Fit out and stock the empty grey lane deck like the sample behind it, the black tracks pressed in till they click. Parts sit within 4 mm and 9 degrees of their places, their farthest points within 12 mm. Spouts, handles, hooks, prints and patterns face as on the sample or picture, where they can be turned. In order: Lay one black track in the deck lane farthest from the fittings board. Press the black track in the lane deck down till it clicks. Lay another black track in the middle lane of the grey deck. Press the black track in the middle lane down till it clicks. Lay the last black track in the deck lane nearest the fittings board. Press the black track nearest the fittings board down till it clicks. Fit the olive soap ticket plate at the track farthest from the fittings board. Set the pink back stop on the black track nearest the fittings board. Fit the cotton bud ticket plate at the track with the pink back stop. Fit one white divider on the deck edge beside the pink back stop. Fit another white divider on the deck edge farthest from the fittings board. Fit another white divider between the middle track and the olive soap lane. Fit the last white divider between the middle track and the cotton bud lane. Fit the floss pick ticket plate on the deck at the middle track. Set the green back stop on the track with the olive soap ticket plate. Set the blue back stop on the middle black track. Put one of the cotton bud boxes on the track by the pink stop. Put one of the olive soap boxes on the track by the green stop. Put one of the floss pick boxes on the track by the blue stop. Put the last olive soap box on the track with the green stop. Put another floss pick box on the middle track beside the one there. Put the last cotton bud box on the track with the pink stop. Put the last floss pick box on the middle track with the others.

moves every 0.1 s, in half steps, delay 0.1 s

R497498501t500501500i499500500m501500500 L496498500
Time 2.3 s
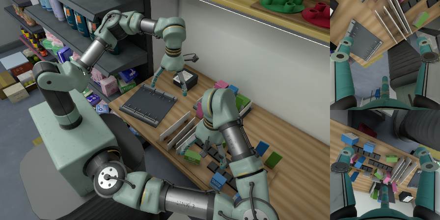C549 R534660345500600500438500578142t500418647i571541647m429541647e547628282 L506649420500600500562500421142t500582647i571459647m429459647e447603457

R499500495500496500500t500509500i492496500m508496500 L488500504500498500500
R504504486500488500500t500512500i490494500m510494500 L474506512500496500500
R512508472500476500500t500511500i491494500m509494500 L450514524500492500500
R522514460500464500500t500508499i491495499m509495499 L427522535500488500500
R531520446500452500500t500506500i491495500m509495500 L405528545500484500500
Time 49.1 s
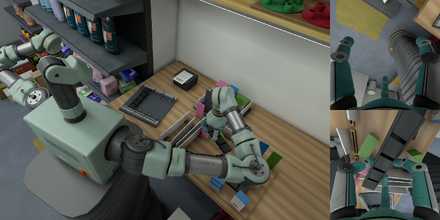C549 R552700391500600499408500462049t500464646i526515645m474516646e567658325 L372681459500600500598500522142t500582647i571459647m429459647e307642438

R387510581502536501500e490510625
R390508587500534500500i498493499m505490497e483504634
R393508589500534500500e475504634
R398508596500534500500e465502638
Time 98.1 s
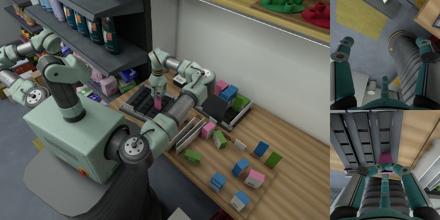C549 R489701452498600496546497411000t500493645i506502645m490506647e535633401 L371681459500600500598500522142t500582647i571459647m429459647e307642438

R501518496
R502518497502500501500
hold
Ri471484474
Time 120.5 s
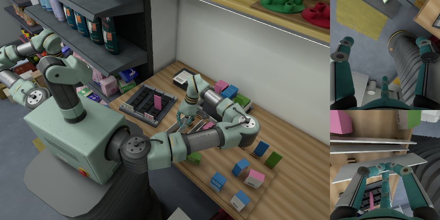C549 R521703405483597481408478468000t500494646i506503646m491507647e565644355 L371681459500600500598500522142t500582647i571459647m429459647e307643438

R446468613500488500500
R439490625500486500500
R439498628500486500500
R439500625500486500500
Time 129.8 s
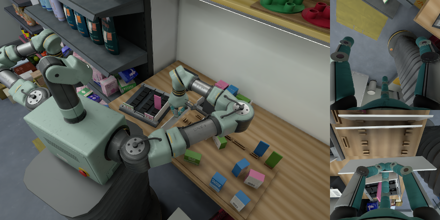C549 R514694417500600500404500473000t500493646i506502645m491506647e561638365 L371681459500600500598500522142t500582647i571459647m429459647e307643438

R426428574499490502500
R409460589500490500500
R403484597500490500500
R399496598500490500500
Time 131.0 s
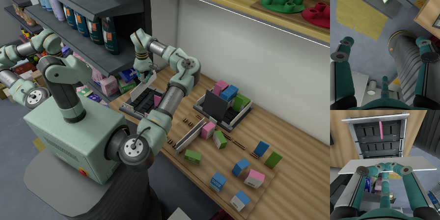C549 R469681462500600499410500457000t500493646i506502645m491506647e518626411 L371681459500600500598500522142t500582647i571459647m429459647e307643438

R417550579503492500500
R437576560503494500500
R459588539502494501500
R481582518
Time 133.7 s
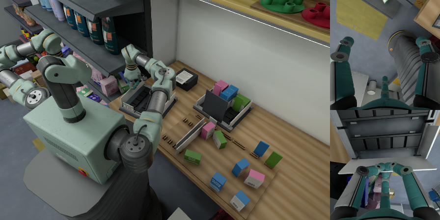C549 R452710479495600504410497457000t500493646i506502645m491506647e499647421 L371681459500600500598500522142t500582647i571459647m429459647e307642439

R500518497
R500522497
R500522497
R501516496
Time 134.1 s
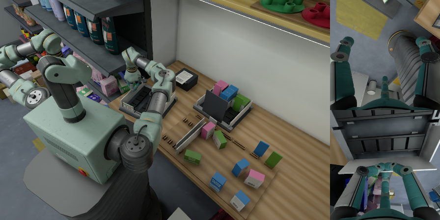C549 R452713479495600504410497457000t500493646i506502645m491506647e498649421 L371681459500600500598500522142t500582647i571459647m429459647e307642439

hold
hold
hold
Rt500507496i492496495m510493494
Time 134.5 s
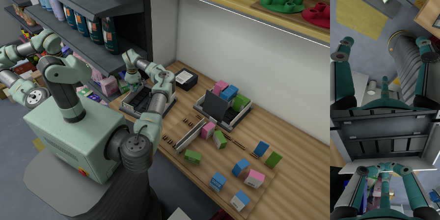C549 R452716479495600504410497457000t500493646i506502645m491506647e498651421 L371681459500600500598500522142t500582647i571459647m429459647e307642439

Rt500501500i499500500m501500500
Rt500499500i501501500m499501500
Rt500497500i502501500m498501500
Rt500496499i503502499m497501499
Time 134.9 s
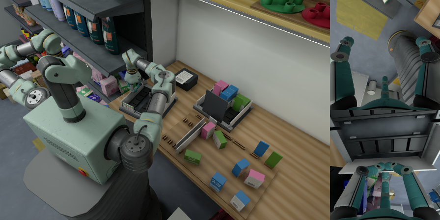C549 R452716479495600504410497457004t500491647i508503645m489507648e498651421 L371681459500600500598500522142t500582647i571459647m429459647e307642439

Rt500492500i507504500m494503499
Rt500491500i509506501m493503499
Ri507505502m495502500
Rm498501500
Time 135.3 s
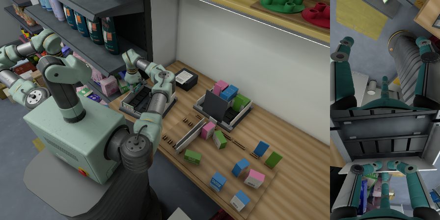C549 R452716479495600504410497457020t500482646i515507645m484510647e498651421 L371681459500600500598500522142t500582647i571459647m429459647e307642439

hold
R500488497
R500472497i500501500
R502444497e500474500
R505416494 Le500498500
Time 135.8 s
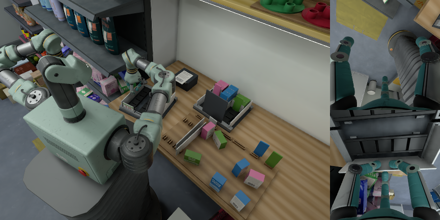C549 R452715479495600504410497457024t500481646i517509646m483510647e498650421 L371681459500600500598500522142t500582647i571459647m429459647e307642439

R518398481500502500500
R536386465498502499500
R561404439497504498500
R585432419495506496500
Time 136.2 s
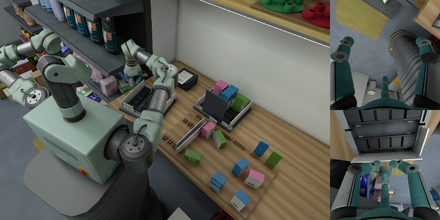C549 R454700477495600504410498457024t500481646i517510646m483510647e502641420 L371681459500600500598500522142t500582647i571459647m429459647e307642439

R599464405495506496500e611480450
R606486398494506495500
R608496397495506493500
R608500397495506493500
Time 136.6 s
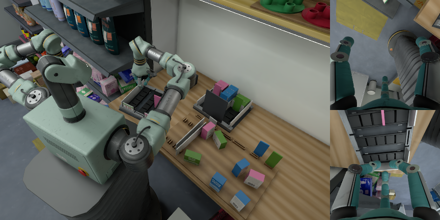C549 R469691463498600503408499460024t500481646i517510646m483510647e520635412 L371681459500600500598500522142t500582647i571459647m429459647e307642439

R608502397495506493500
R609502395494506495500
R609502395494506495500
R609502395492506494500
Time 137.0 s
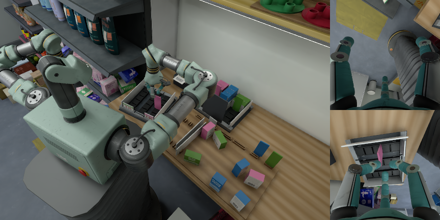C549 R487692447501600500407501464024t500481646i517510646m483510647e538634398 L371681459500600500598500522142t500582647i571459647m429459647e307642438

R606502395492506494500
R606502395492506494500
R608500397495506493500
R608502397495506493500
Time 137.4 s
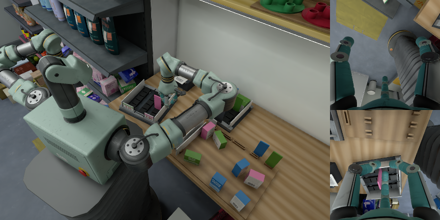C549 R505693430504600497406503467024t500481646i517510646m483510647e552633382 L371681459500600500598500522142t500582647i571459647m429459647e307642438

R606510398495506493500
R601524402494504495500
R587546416495504496500
R563566437
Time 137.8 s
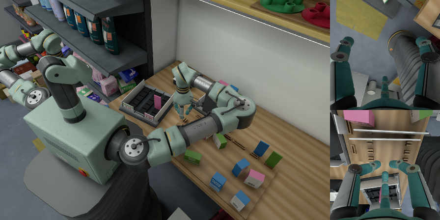C549 R523694413507600494405505470024t500481646i517510646m483510647e562633361 L371681459500600500598500522142t500582647i571459647m429459647e307642438

R538572461498502496500
R518564481
R507544491
hold
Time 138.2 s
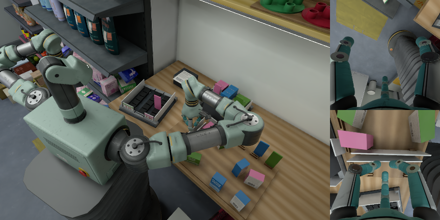C549 R532705405509599492405506471024t500481646i517510646m483510647e565639351 L372681459500600500598500522142t500582647i571459647m429459647e307642438

R500506497
hold
hold
hold
hold
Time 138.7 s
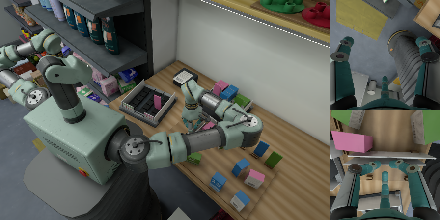C549 R532709405509599492405507471024t500481646i517510646m483510647e566641351 L371681459500600500598500522142t500582647i571459647m429459647e307642438

hold
R498498499
hold
R498498499
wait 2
Rt500501500i498499499m503498499
Rt500505498i492495496m509495496
Rt500502500i497498499m503498499
Rt500506498i492496497m508495496
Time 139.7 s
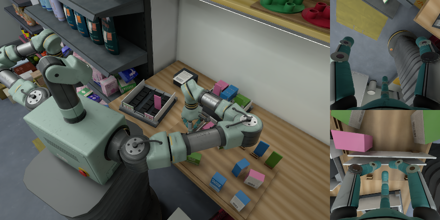C549 R532709405509599492405507471019t500482646i515509645m486509646e566641352 L371681459500600500598500522142t500582647i571459647m429459647e307642438

R501504498t500499501i501501501m499500501
R503512500499500502500t500498501i504502502m496502502
R503518500
R500520500
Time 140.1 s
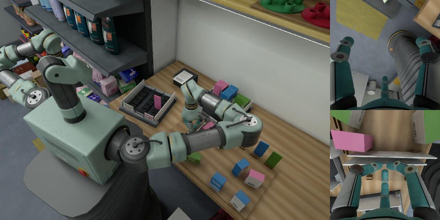C549 R532709405509599492405507471014t500484646i512507645m488507645e566642352 L371681459500600500598500522142t500582647i571459647m429459647e307642438

R498518499
R496514502
R496510502
R495508503
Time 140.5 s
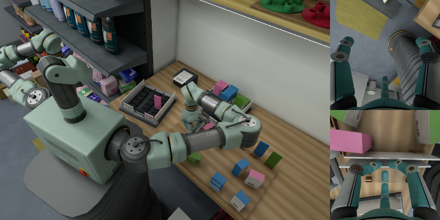C549 R532713405509599491405506471019t500482646i515509646m485509646e565644352 L371681459500600500598500522142t500582647i571459647m429459647e307642438

R496508502
R497508500
R498506499
R500504497
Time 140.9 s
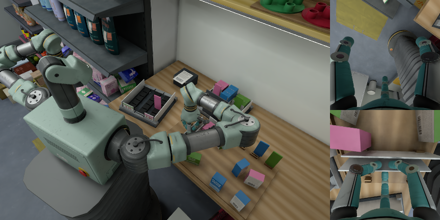C549 R531714406509599491405506471019t500482646i515509646m485509646e565645354 L371681459500600500598500522142t500582647i571459647m429459647e307642438

hold
hold
hold
Rt500503500i497499500m503498500
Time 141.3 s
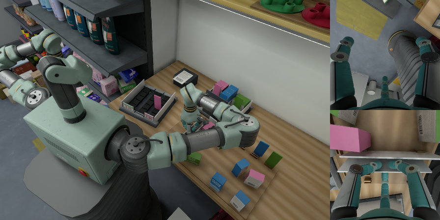C549 R531715406509599491404506471019t500482646i515509646m485509646e565645354 L371681459500600500598500522142t500582647i571459647m429459647e307642438

Rt500504500i497498500m504498500
Rt500504500i496498500m504498500
Rt500504500i496498500m504498500
Rt500504500i496498500m504497500
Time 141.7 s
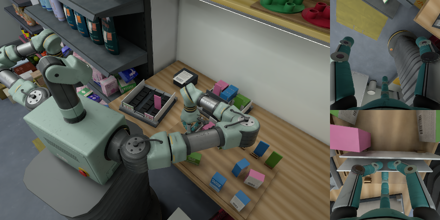C549 R531715406509599491405506471013t500486646i513507646m488507647e565645354 L371681459500600500598500522142t500582647i571459647m429459647e307642438

Rt500504500i496498500m504497500
Rt500505500i496498500m500500499
Rt500505500i501500500m500500499
Rt500506500i501500500
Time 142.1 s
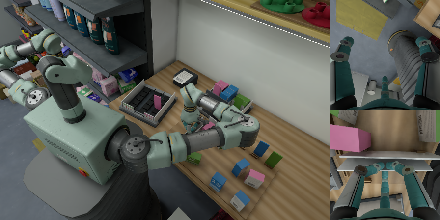C549 R531715406509599491405506471007t500490647i509506647m489506648e565645354 L371681459500600500598500522142t500582647i571459647m429459647e307642438

Rt500503499i496498498m505497498
Rt500507495i488493494m513492493
Rt500512492i482490489m519488488
R500496497t500514491i482490488m520488487
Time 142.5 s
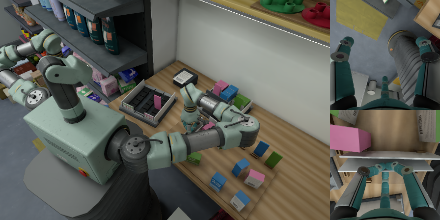C549 R531715406509599491404506471003t500493647i507504646m489507647e565645354 L371681459500600500598500522142t500582647i571459647m429459647e307642438

R500482497
R498464499
R496438502
R490418510
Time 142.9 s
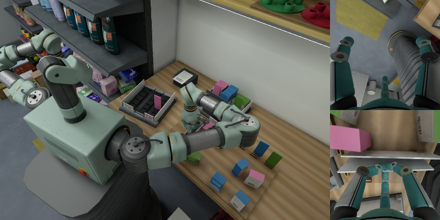C549 R531713406509599491405506471000t500494646i506503645m491506646e565644354 L371681459500600500598500522142t500582647i571459647m429459647e307642438

R469410529502496501500
R446414552502494501500m519488487
R426428574502492501500
R414442585502492501500
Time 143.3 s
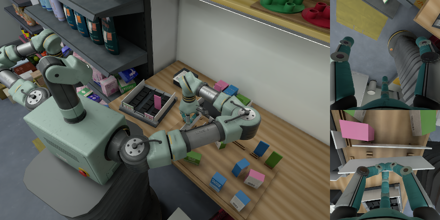C549 R527700410508599492405506470000t500494646i506503645m491506646e564637358 L371681459500600500598500522142t500582647i571459647m429459647e307642438

R409450591500492503500
R408454590500492503500
R408454590502490501500
R409454589503490502500
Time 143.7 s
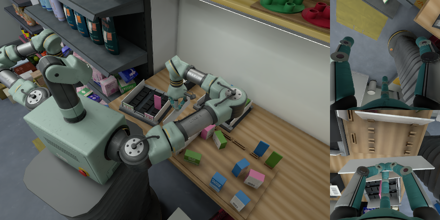C549 R512691425508599492406505465000t500494646i506503645m491506646e555631377 L371681459500600500598500522142t500582647i571459647m429459647e307642438

R409454589503490502500
R409452589503492502500
R408452590503492502500
R408454590503490502500
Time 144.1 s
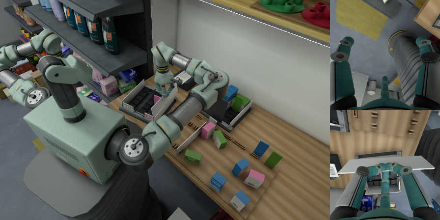C549 R497684441507600494408504460000t500494646i506503645m491506646e542626393 L371681459500600500598500522142t500582647i571459647m429459647e307642438

R409456592503490502500
R411462590503490502500
R413488587502492501500
R419520579502492501500
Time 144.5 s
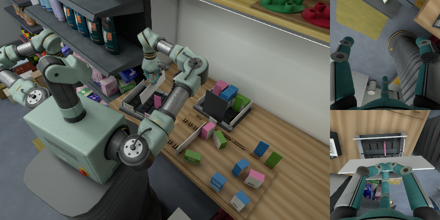C549 R482677456506600495411503455000t500493646i506503645m491506646e524621406 L371681459500600500598500522142t500582647i571459647m429459647e307642438

R440564557502494501500
R463594534
R484606513
R496598502
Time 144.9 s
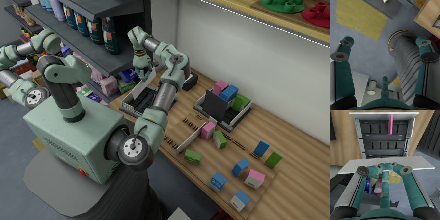C549 R470685468506600495412503452000t500493646i506503645m491506646e511626415 L371681459500600500598500522142t500582647i571459647m429459647e307642439

R500574497
R501550496
R501526496
hold
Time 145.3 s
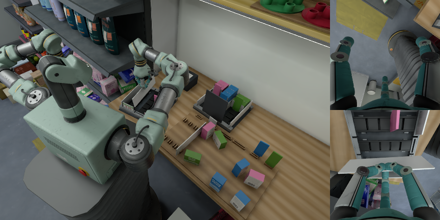C549 R470699469506600496412503452000t500493646i506503645m491506646e511636416 L371681459500600500598500522142t500582647i571459647m429459647e307642439

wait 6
R501496496
hold
hold
R504498495503502505500
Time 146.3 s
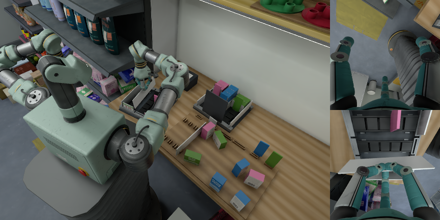C549 R470701468506600496412503452000t500493646i506503645m491506646e511637416 L371681459500600500598500522142t500582647i571459647m429459647e307642438

R505500494507504511500
R508502493510506516500
R509504492511508519500
R506514492509506517500
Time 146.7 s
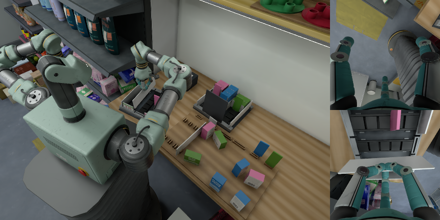C549 R470701468501600499412500453000t500493646i506503645m491506646e515639415 L371681459500600500598500522142t500582647i571459647m429459647e307642438

R503526492506504512500
R501538496
R500540497
R500534497
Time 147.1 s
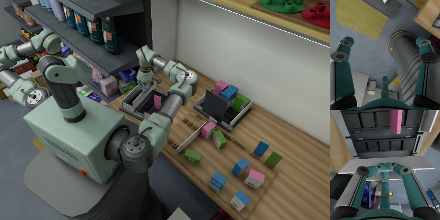C549 R471705468493600503410495456000t500493646i506503645m491506646e520645412 L371681459500600500598500522142t500582647i571459647m429459647e307642438

R500524497
R501520496
R501520496
R501524496
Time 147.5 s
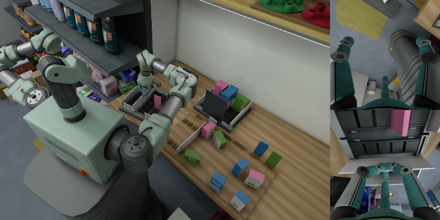C549 R471710468493600503410495456000t500493646i506503645m491506646e520648412 L371681459500600500598500522142t500582647i571459647m429459647e307642438

R502524497
R501516498
hold
hold
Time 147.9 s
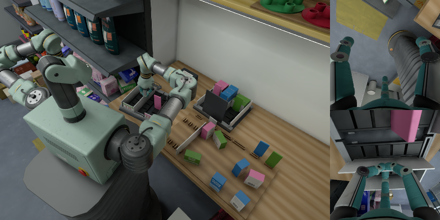C549 R471715468493600503410495456000t500493646i506503645m491506646e520651412 L371681459500600500598500522142t500582647i571459647m429459647e307642438

hold
Rt500510494i487493491m514491491
Rt500504498i495498497m505497497
Rt500499500i501500500m499500500
R501498496t500498500i502501500m498501500
Rt500497500i503502500m498501500
